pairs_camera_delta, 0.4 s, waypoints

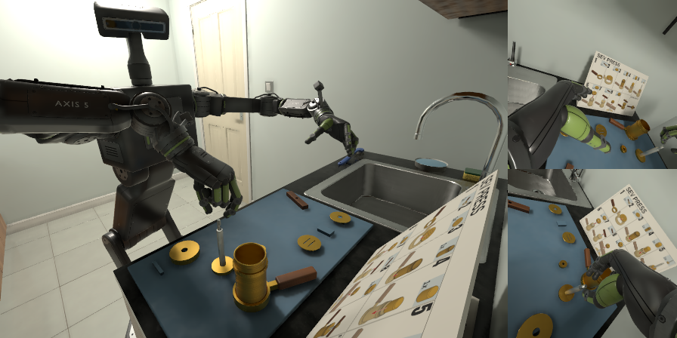R -74 82 484, 3 93 38, 98 4 -17, 26, tips 15 26 124, 24 67 125, 6 67 126, -10 40 66, -21 39 60. L 212 -72 664, -52 68 -52, -81 -20 55, 96, tips 15 12 123, 21 -106 124, 4 -106 125, -13 -107 122, -28 -104 102. Base. Camera 420, -3 -93 -37

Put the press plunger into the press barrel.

R: position x=+0 y=+54 z=+17 rotation rx=+0.1 ry=+0.2 rz=+0.3 grip=-1 thumb thumb_x=+0 thumb_y=-1 thumb_z=+0 index index_x=+0 index_y=-1 index_z=+0 middle middle_x=+0 middle_y=+0 middle_z=+0 ring ring_x=+1 ring_y=+0 ring_z=+0 little little_x=+0 little_y=+0 little_z=+0 | L: position x=+0 y=+0 z=+0 rotation rx=+0.0 ry=+0.0 rz=+0.1 thumb thumb_x=+0 thumb_y=+0 thumb_z=+0 | base forward=+0 left=+0 turn_left=+0.0
